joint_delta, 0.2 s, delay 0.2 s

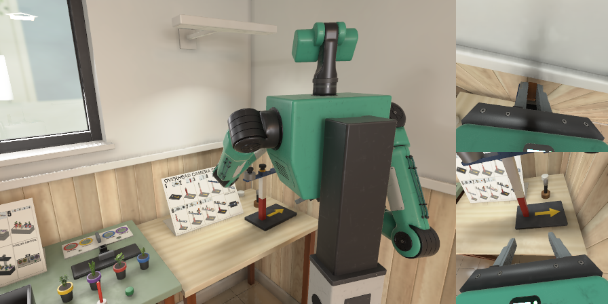R joints -36 -4 -9 138 16 -58 148, 358 -117 196, 66 39 -64, 50 -86 0, 69. L joints 50 2 -56 85 -133 62 -5, 631 -198 333, 31 -69 -66, -91 -41 -1, 18. Torso joints 804. Base. Camera -729 503 766, 94 -22 -26, -24 -97 -3

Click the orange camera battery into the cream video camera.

R499500500500500501500500 L502499500500500503502482 B500500500
